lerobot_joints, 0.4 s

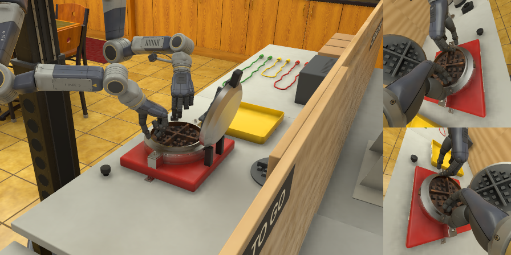R joints 54 38 -92 88 55 -54 -30, 453 -78 909, 0 0 -100, 50 87 0, 14, tips 15 32 124, 23 62 125, 7 61 125, -10 40 66, -21 39 59. L joints -24 10 21 90 27 -80 -57, 449 76 919, 0 0 -100, -51 86 0, 14, tips 15 -33 125, 23 -62 126, 6 -61 125, -10 -40 66, -22 -39 60. Torso joints 733. Base. Camera 1046 -929 1484, -42 78 -47, 87 48 3
{"right_j1.pos": 54.3, "right_j2.pos": 37.6, "right_j3.pos": -92.1, "right_j4.pos": 88.1, "right_j5.pos": 55.0, "right_j6.pos": -53.8, "right_j7.pos": -29.9, "right_grip.pos": 15, "right_thumb_x.pos": 15.0, "right_thumb_y.pos": 32.2, "right_thumb_z.pos": 124.5, "right_index_x.pos": 23.3, "right_index_y.pos": 61.5, "right_index_z.pos": 125.3, "right_middle_x.pos": 6.6, "right_middle_y.pos": 60.9, "right_middle_z.pos": 125.3, "right_ring_x.pos": -10.1, "right_ring_y.pos": 40.1, "right_ring_z.pos": 65.8, "right_little_x.pos": -21.4, "right_little_y.pos": 39.2, "right_little_z.pos": 59.3, "left_j1.pos": -23.6, "left_j2.pos": 10.4, "left_j3.pos": 21.3, "left_j4.pos": 90.5, "left_j5.pos": 27.0, "left_j6.pos": -79.6, "left_j7.pos": -57.3, "left_grip.pos": 14, "left_thumb_x.pos": 15.3, "left_thumb_y.pos": -32.6, "left_thumb_z.pos": 124.7, "left_index_x.pos": 23.5, "left_index_y.pos": -61.6, "left_index_z.pos": 125.6, "left_middle_x.pos": 6.4, "left_middle_y.pos": -61.4, "left_middle_z.pos": 125.4, "left_ring_x.pos": -9.8, "left_ring_y.pos": -40.4, "left_ring_z.pos": 66.3, "left_little_x.pos": -21.7, "left_little_y.pos": -39.3, "left_little_z.pos": 59.9, "t1.pos": 732.9, "forward.pos": 0.0, "left.pos": 0.0, "turn_left.pos": 0.0}

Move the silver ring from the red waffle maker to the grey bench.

{"right_j1.pos": 54.4, "right_j2.pos": 36.0, "right_j3.pos": -93.0, "right_j4.pos": 85.0, "right_j5.pos": 55.0, "right_j6.pos": -51.3, "right_j7.pos": -32.4, "right_grip.pos": 4, "right_thumb_x.pos": 15.0, "right_thumb_y.pos": 37.1, "right_thumb_z.pos": 124.5, "right_index_x.pos": 23.3, "right_index_y.pos": 56.5, "right_index_z.pos": 125.3, "right_middle_x.pos": 6.6, "right_middle_y.pos": 55.9, "right_middle_z.pos": 125.3, "right_ring_x.pos": -9.9, "right_ring_y.pos": 40.2, "right_ring_z.pos": 66.6, "right_little_x.pos": -21.1, "right_little_y.pos": 39.2, "right_little_z.pos": 59.4, "left_j1.pos": -23.4, "left_j2.pos": 10.1, "left_j3.pos": 20.9, "left_j4.pos": 85.2, "left_j5.pos": 28.0, "left_j6.pos": -75.2, "left_j7.pos": -60.8, "left_grip.pos": 1, "left_thumb_x.pos": 15.3, "left_thumb_y.pos": -39.6, "left_thumb_z.pos": 124.7, "left_index_x.pos": 23.5, "left_index_y.pos": -55.6, "left_index_z.pos": 125.7, "left_middle_x.pos": 6.4, "left_middle_y.pos": -56.4, "left_middle_z.pos": 125.4, "left_ring_x.pos": -9.8, "left_ring_y.pos": -40.1, "left_ring_z.pos": 66.5, "left_little_x.pos": -21.5, "left_little_y.pos": -39.3, "left_little_z.pos": 60.0, "t1.pos": 732.9, "forward.pos": -0.1, "left.pos": 0.0, "turn_left.pos": 0.0}
